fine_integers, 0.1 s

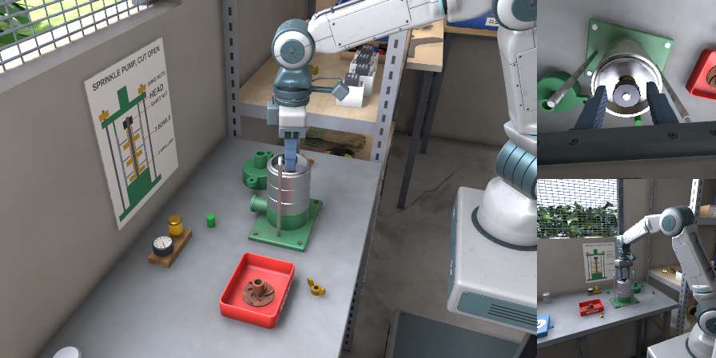R 523 184 164, 0 0 -100, -34 94 0, 46. Base. Camera 303 912 629, 28 -78 -56, -94 -34 1
52302,18352,16373,-5473,30921,-3,4584,0,0,0

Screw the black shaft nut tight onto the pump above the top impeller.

52386,18250,18561,-5877,30847,-5,4584,-1,0,0
